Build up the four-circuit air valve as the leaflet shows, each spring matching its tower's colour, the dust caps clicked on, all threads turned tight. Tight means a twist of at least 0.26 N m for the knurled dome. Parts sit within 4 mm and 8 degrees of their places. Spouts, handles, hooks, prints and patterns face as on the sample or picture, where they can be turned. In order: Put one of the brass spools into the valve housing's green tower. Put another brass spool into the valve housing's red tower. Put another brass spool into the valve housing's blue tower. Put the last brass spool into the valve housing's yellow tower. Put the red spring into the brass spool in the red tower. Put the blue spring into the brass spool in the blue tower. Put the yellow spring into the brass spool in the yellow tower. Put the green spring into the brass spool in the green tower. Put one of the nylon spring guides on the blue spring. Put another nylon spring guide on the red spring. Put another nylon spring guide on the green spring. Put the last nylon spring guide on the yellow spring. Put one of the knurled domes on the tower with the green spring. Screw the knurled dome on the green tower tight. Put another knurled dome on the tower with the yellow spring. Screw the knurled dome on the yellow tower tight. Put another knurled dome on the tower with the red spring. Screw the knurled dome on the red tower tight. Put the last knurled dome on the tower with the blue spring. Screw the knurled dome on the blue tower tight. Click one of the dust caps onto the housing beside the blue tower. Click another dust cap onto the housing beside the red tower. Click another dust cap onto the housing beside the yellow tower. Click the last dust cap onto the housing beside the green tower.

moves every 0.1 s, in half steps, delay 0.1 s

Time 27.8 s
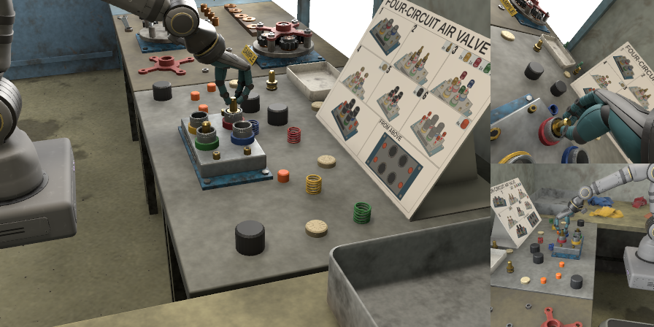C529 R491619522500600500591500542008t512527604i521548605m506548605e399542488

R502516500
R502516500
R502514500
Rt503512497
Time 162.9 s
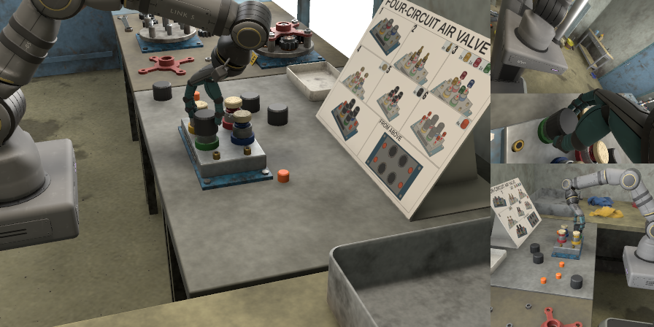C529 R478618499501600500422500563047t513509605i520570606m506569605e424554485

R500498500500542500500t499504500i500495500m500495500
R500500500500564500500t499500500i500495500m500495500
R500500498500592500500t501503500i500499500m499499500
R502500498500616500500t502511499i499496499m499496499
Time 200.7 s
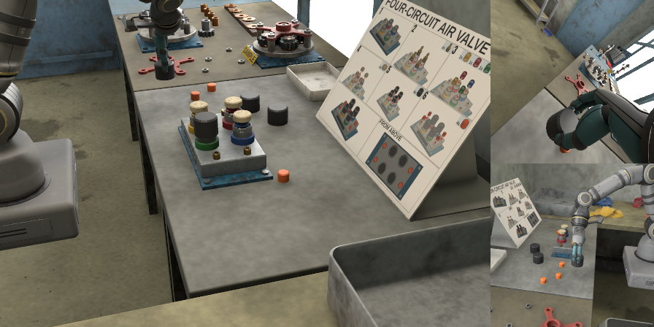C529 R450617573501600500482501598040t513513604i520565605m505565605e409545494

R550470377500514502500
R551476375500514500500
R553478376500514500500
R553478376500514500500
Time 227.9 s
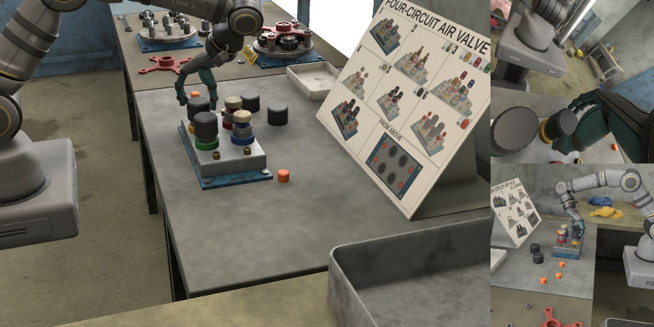C529 R473618517500600500411500546054t513506605i520573606m505573605e423554495

R500500500
hold
Rm500499500
R500500500500502500500t500504500i500496500m500495500
R500500498500506500500
R500500498500510500500t500504500i500496500m500495500
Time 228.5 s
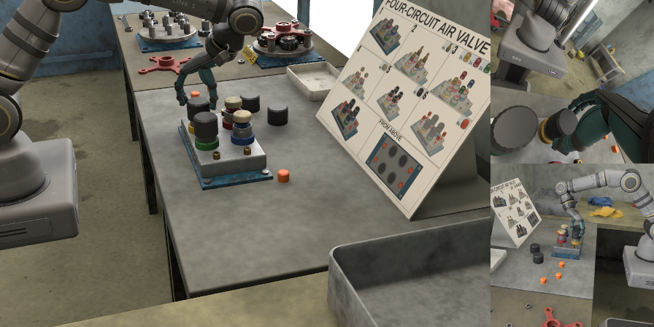C529 R473618517500600500411500546052t513507605i520572606m505572605e423554496

R500500498502518500500t500504500i500496500m500495500
R500500498502534500500t500504500i500495500m500495500
R500500500500556500500t500504500i500495500m500495500e475482493
R502500498500584500500t500499500i500498500m500501500
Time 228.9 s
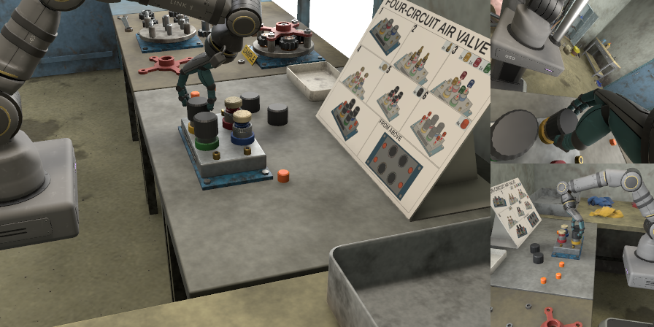C529 R473618517500600500416500554043t512511605i520566606m505566605e422553495

R502500500500610500500t501506499i500497499m500497499
R502498498500630500500t502514498i499494499m500494498
R502498498502638500500t503520497i499491499m500490498
R500498498502640500500i499491499
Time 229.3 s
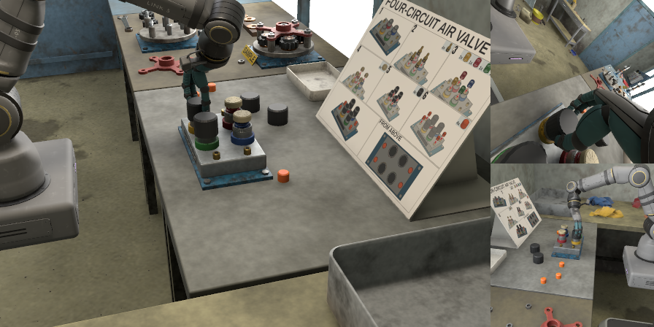C529 R473619517500600499459501591040t512512604i520565605m505565605e413547491

R500498498502640500500t503521496i499490498m499490498
R500498498500636500500t503520496
R500500498500630500500
R500500498500620500500
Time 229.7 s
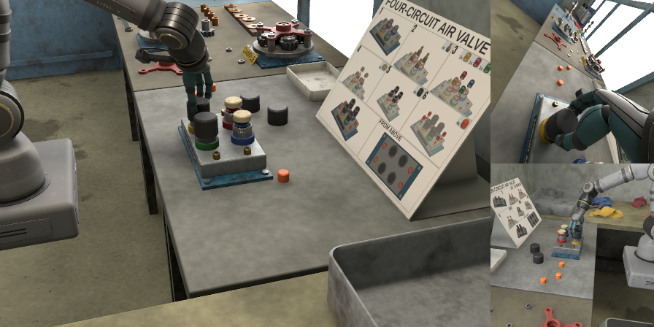C529 R473619517499600500539501592039t512512604i521564605m505564605e395540485

R500498500500604498500
R500498500500592498500
R500498502500586498500
R500498502500586498500
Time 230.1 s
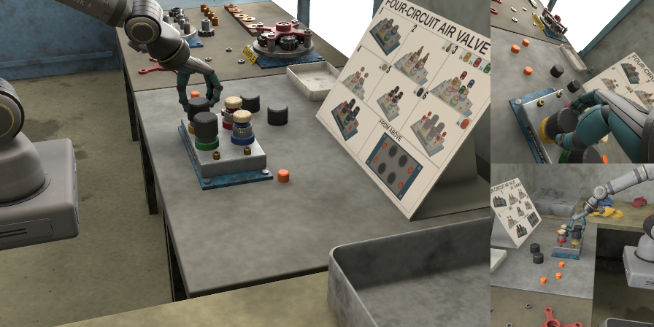C529 R473619516499600500587501549039t512513604i521565605m505564605e384539481

R502500502498586500500
R502500500498588500500
R502500500498602500500
R502498500498620500500
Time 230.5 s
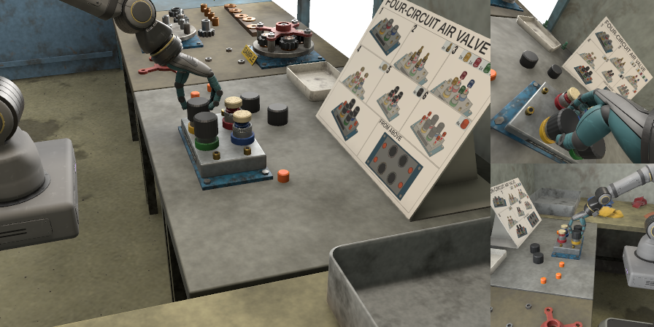C529 R473619516499600501600501501039t511513604i520565605m505565605e382539484

R502498500496634497500
R502498500496640497500
R504498501496642497500
R504498501498642500500
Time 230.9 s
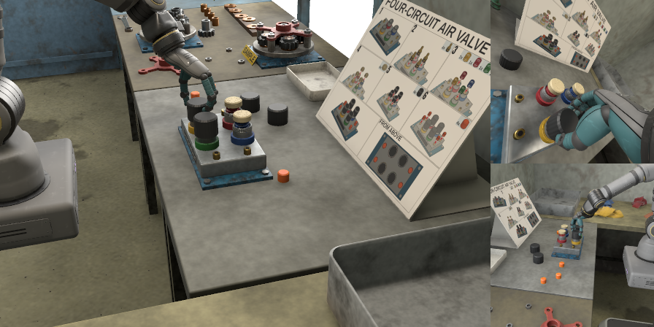C529 R473619516500600501575501434039t512513604i520565605m505565605e394540488

R502498500498642502500
R502498500498638502500
R502498500498614502500
R502498498498584502500
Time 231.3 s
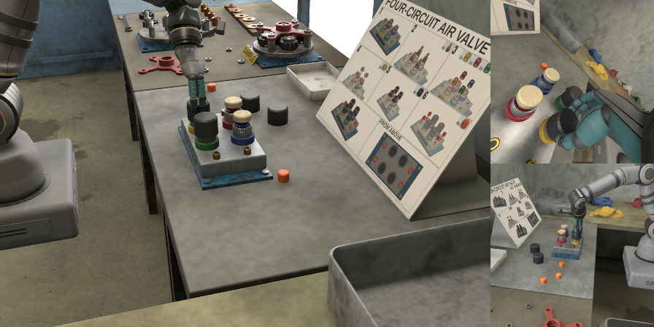C529 R473619517501600501502501400039t511513604i520565605m505565605e413547493

R502498498498550502500
hold
Rt505519497i498489499m501489497
hold
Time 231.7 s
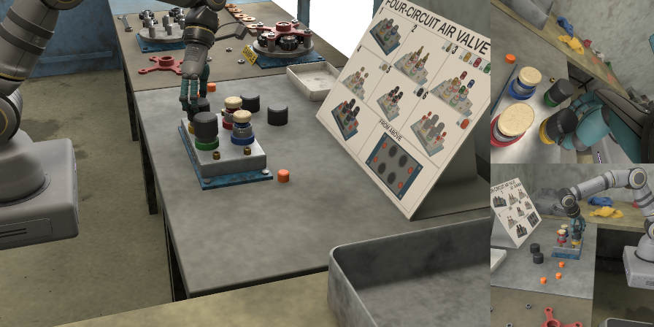C529 R473619517500600500465500406039t512513604i520565605m505564605e420552496

hold
R502498498500498500500t502511499i499494499m500494499
R504498499500494500500t500501500i500499500m499500500
R504498499500488500500t499500500i500501500m499501500
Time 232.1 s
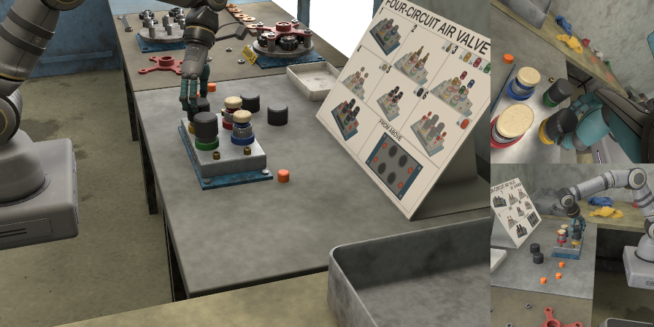C529 R473619517500600499464500407039t513512605i520565606m506564605e420552496

R502498498500478500500t500499500i500502500m500502500
R502500498500458500500t500498500i500502500m500502500
R502500498500436502500t500498500i500502500m500503500
R502498498500406500500t500495500i500506500m500506500
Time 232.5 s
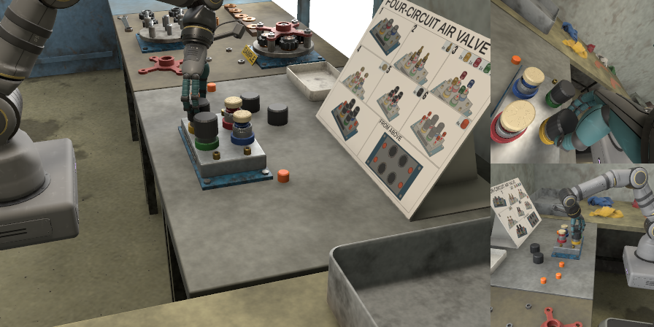C529 R473619517501600500476500403044t512510605i520567606m505567606e418550495

R500498498500384500500i500505500
R500498498500368500500m501503500
R500498498500362500500
R500498500500360500500t501500500
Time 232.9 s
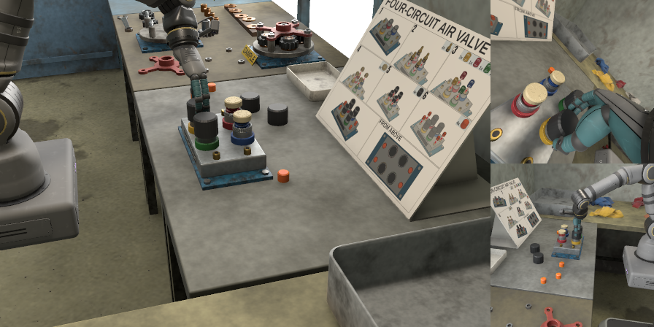C529 R473619517501600500536500407053t512506605i520572606m505572606e406544492

R500500500500362500500
R500500500500370500500
R500500500500378500500
R502498500500388498500
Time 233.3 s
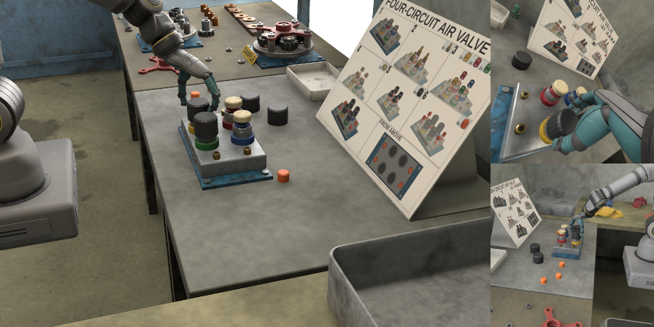C529 R473619517499600500592501462054t513506605i520573606m506572606e387540486

R504496499500400498500
R504496499501408496500
R504496499500412498500
R504498499500412498500
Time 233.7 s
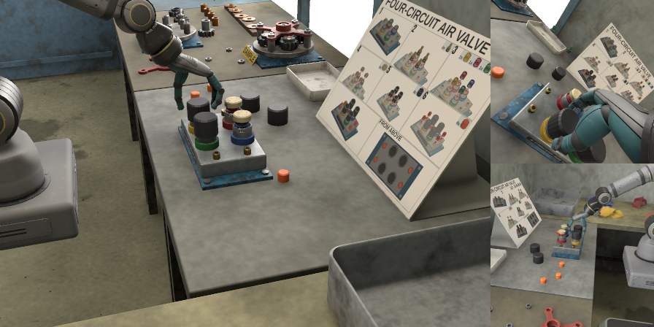C529 R473619517499600500598501522054t513506605i520573606m506572606e382539483

R504500501500410500500
R504498501500406498500
R504498503502390498500
R504498503502374498500
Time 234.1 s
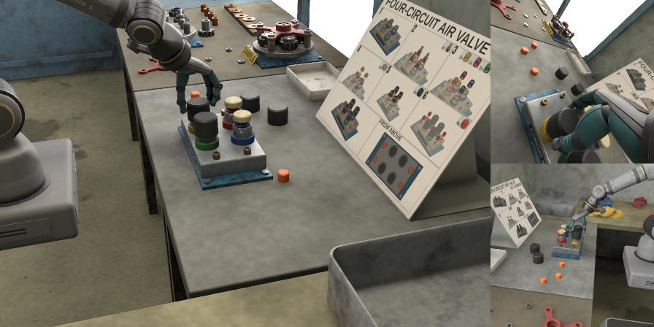C529 R473619516499600499574502567054t513506605i520573606m506572606e387539481

R504498501502364498500
R502498500502360498500
R500500500502360500500
R498500500502358500500
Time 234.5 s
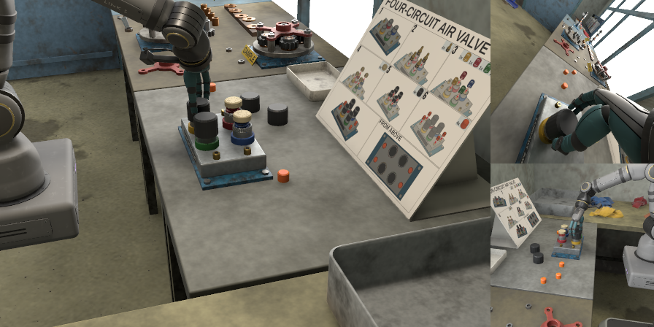C529 R473619517500600499508501600054t513506605i520573606m506572606e402542488

R498500498502360502500
R498500498502366502500
R500500500500392502500
R500500500500422500500
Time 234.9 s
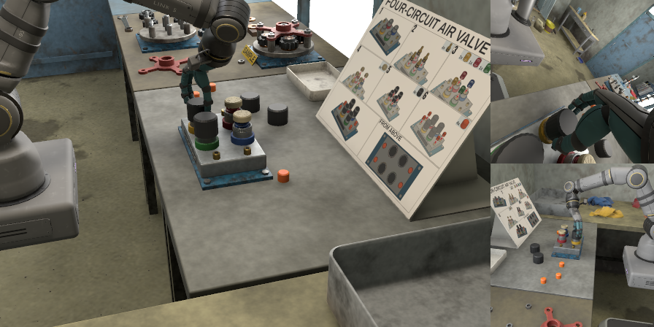C529 R473619517500600500432500574054t513506605i520573606m506572606e418550494

R500498500500456500500
hold
R500500498
hold
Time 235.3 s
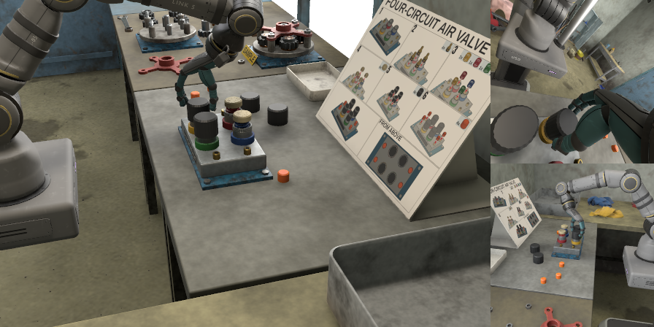C529 R473619517500600500411500546054t513506605i520573606m506572606e423554496

hold
Ri500502500m500499500
R500498500500504500500t500504500i500497500m500495500
R500498498500508500500
R500500498500512500500t500504500m500495500
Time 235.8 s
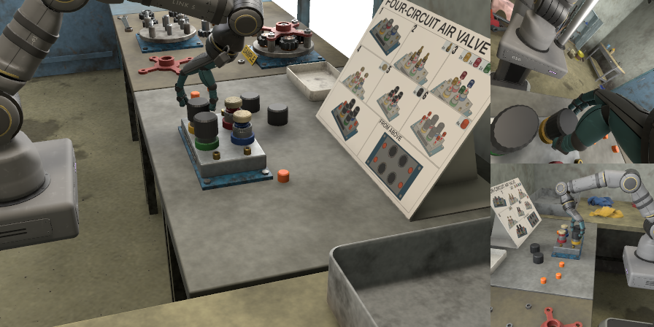C529 R473619517500600500411500546050t513508605i520572606m506569606e423554496

R500500498500520500500t500504500i500497500m500494500
R500500500500540500500t500504500i500496500m500494500
R500500498500562500500t500504500m500500499
R502498498500592500500t500499500i500495500
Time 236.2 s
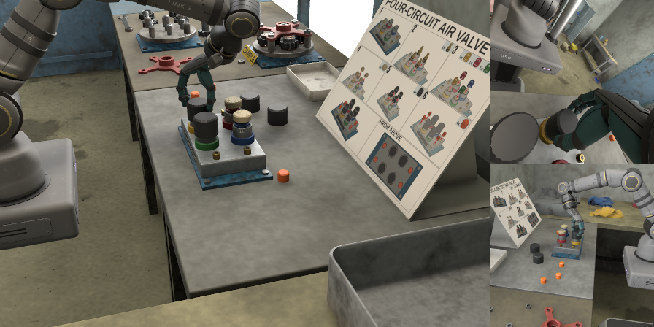C529 R473619517500600500420500560043t512511605i520567606m506565606e421553495

R502498498502616500500i500494500
R502498498502630500500t501505499i500498499m500497499
R502498498502636500500t502519497i499493498m499490498
R502498498500638500500t503531492i498487497m499486496
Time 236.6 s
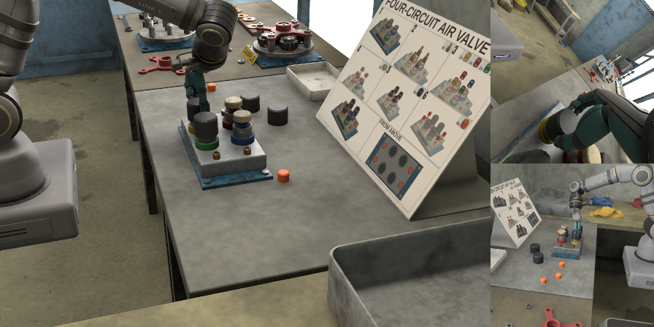C529 R473619517500600500473500596041t512511604i520565606m506565605e412546491

R500498498500638500500t504533491i498484497m499485496
R500498498500636500500t504533490i498483497m500484496
R500500498500632500500
R500500498500616498500i498483496m500484495
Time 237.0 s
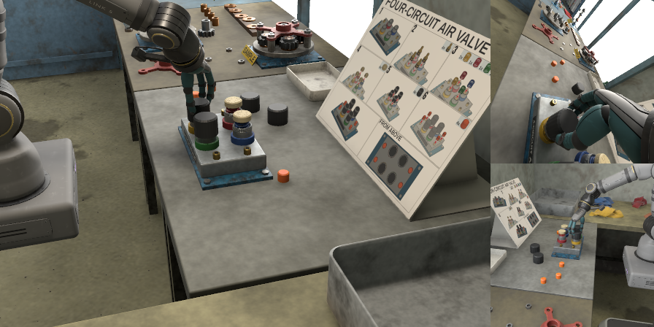C529 R473619517499600499551501586038t511513604i520565605m505564605e394540484

R500500500500600498500m500483495
R502498500500588498500
R502498500500584498500
R502500502500584500500
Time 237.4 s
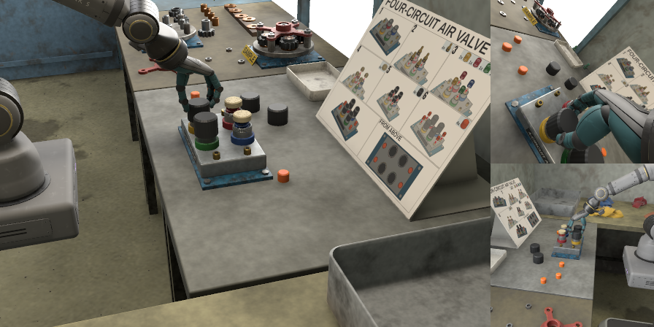C529 R473619516499600500591501542038t511514604i520565605m506565605e384539481

R502500502500584500500
R502500500498590500500
R502500500498604500500
R502498500496612499500
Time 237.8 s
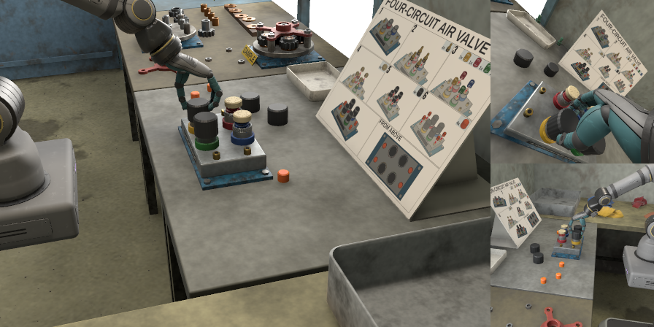C529 R473619516499600501600501493038t511514604i520565605m506565605e382539485

R502498498496606497500
R504498501498592498500
R504498501498582498500
R504498499498576500500
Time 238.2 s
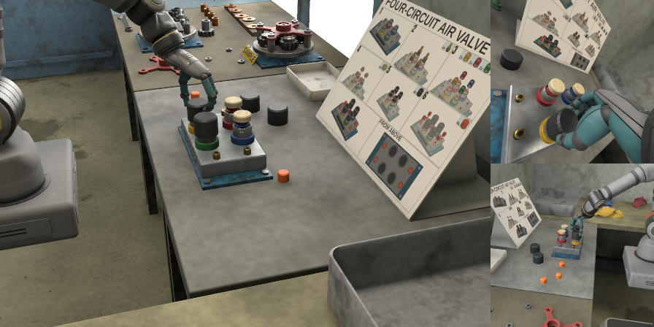C529 R473619516500600501578500438038t511514604i520565605m506565605e391540487

R502498498498576502500
R502498498500576502500t509532490m499482494
R502498498500576502500
R500498498500572500500t513532490
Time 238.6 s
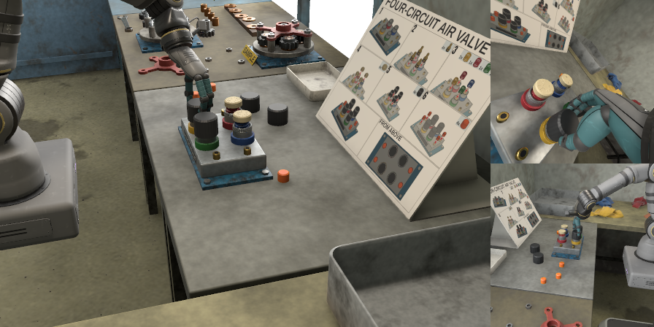C529 R473619517500600500545500411037t506514604i522564605m506565605e403543490

R498500498500558500500
R498498498500542500500t515533490
R500498498500486500500
Rt517533489
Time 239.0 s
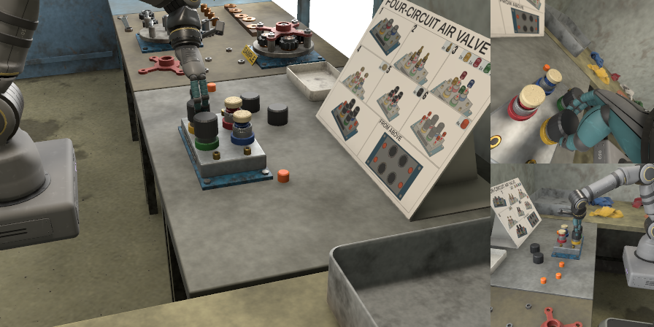C529 R473619517501600500516500401037t505514604i522563605m507565605e410546493

hold
hold
Rt515534489i496484496m498482494
R502498498500500500500t509519496i497491498m499490497
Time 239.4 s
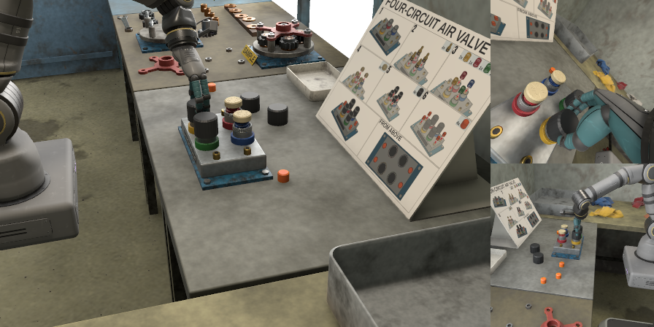C529 R473619517501600500529500404038t509513604i522563605m506565605e408545492

R502500498500498500500t501502500i500499500m500499500
Rt500499500i501501500m501501500
Rt501499500i501502500m501501500
Rt501499500i500502500m500502500
Rt501499500i500503500m500502500
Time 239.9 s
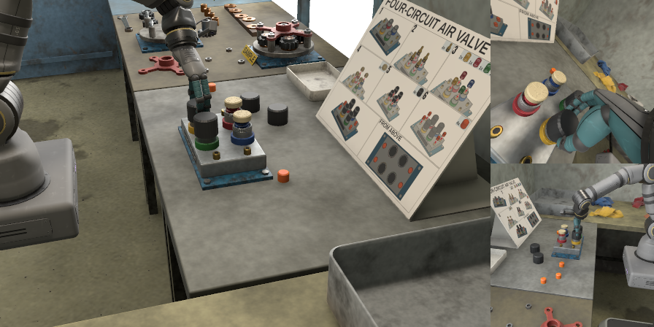C529 R473619516501600500530500405043t508510604i522565605m506567605e408545492

Rt503493500i499507500m500508500
Rt504494500m500507500
Rt503496500i498504500m499504500
R500498500t502499500i499502500
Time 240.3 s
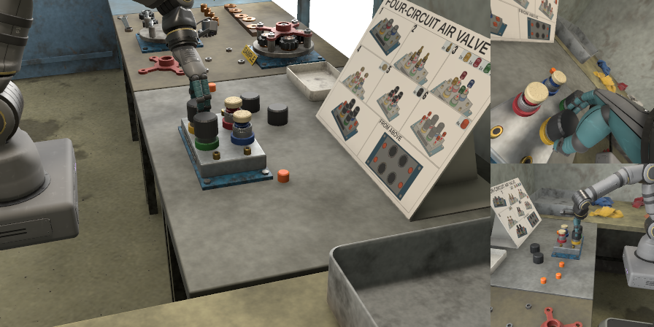C529 R473619517501600500530500405055t511505604i521572605m506574605e408545492

R500492500t501496500i499506500m499504500
R500482500
R500464498
R500446498
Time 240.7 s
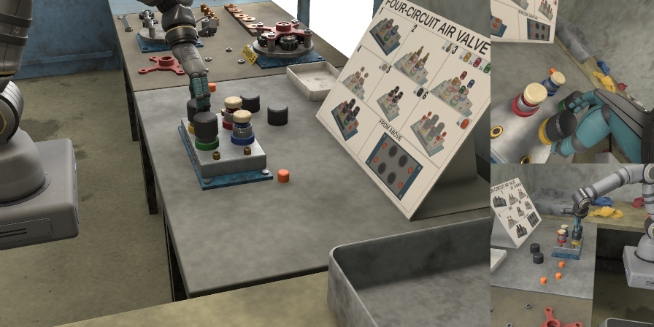C529 R473617517501600500530500405063t512502604i520577605m505577605e407544492

R502432498
R500426498
R500434498
R500446500500500502500
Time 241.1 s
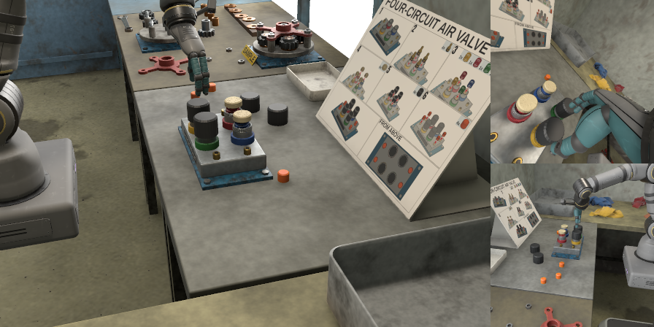C529 R473606517501600500530500405064t512501604i520578605m505578605e404543491

R502464500
R502480498
hold
R500496498
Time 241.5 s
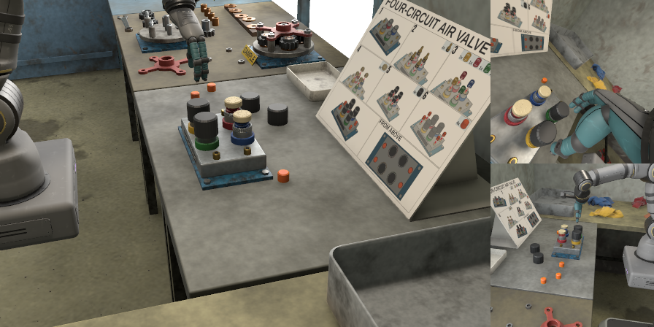C529 R473600517500600500530500405064t512501604i520578605m505578605e403543491

hold
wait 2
R502502500502498500500
R505506505503492505500
R507514516508482510500
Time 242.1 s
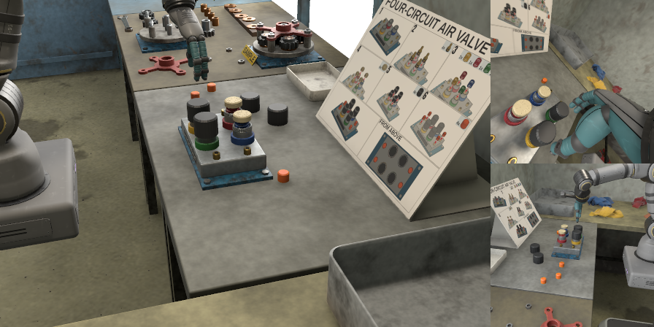C529 R473600517500600500531500405064t512501604i520578605m505578605e403543491

R510526531513468519500
R515538548518452524500
R520546563523436529500e520508512
R524552576527422528500e521510516
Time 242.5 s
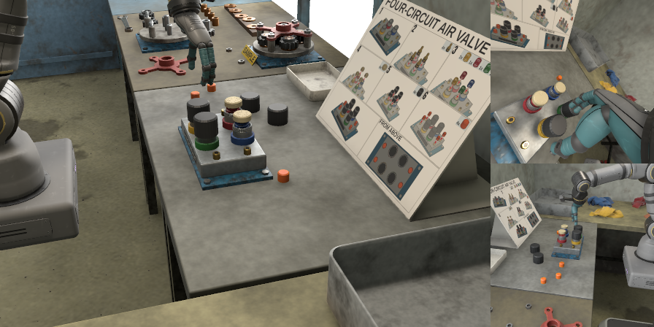C529 R475605523488599507548512413064t512501604i520578605m505578605e405543491

R526554587532412525500e522512521
R531552594533402519500e526516521
R536548597533396510500e526518523
R543544596529394497500e528518526
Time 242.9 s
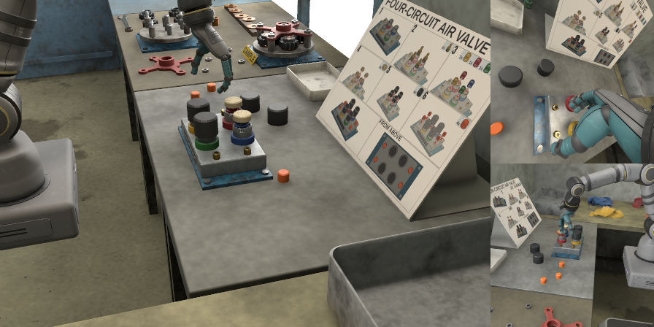C529 R478614538468594512581533452064t512501604i520578605m505578605e409546494

R548538591525396487500e525518527
R553530586521402476500e523518527
R557524576517410467500e519518526
R557518564512420461500e515518525
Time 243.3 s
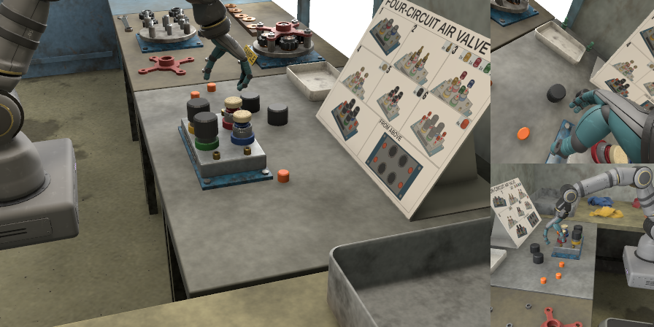C529 R486620553470595505595530511064t512501604i520578605m505578605e414549499

R555512553508432459500e512516523
R549508542503444462500e510514520
R541504530501458465500e507512518
R531502520499470473500e504508513
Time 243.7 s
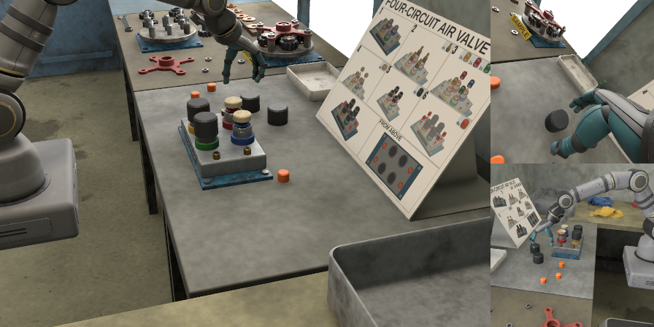C529 R496623562490600501587508549064t512501604i520578605m505578605e417552503

R520500510499482484500
R509498504500492492500
R504498501
hold
